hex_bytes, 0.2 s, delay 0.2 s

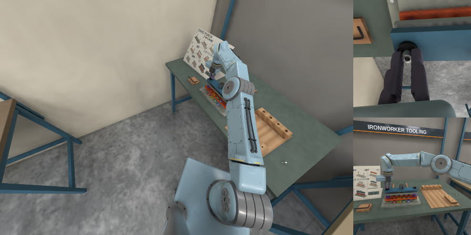R 259 551 705, 1 100 6, 59 5 -80, 11. Camera 700, 0 84 54, 100 0 0

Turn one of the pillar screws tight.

7E87F77FC7FD7F8CCDFFF
